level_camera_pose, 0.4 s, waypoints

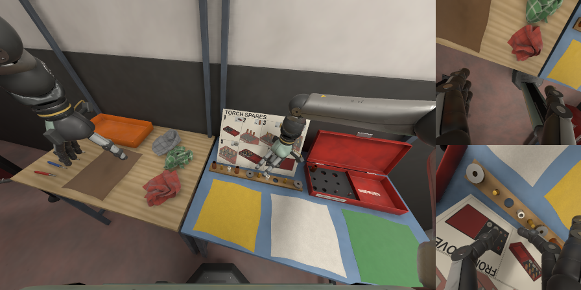R 280 554 428, 1 100 0, -86 0 -51, 32, tips 0 -26 144, 23 102 129, 0 24 146, -23 102 129. L -364 332 285, -1 100 0, 100 1 1, 126, tips 0 76 145, 23 -74 147, 0 -74 147, -23 -74 147. Base. Head 0 45. Camera 667, 0 71 70, 100 0 0
R570639357501600500414500449032t500500500i500500500m500500500r500500500 L409583321499600500600501501126t500500500i500500500m500500500r500500500 B500500500 E500500

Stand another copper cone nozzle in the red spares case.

R532639360501600500414500449032
